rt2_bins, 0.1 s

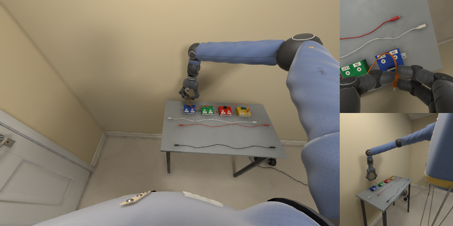R 849 -95 153, -4 2 -100, 37 93 1, 2, tips 0 -14 159, 15 9 159, -15 11 160. Base. Camera 134 -1 899, 60 4 -80, 6 -100 0

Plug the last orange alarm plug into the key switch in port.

0 127 124 131 133 134 95 255 128 129 128 128 128 128 128 127 128 128 128 128
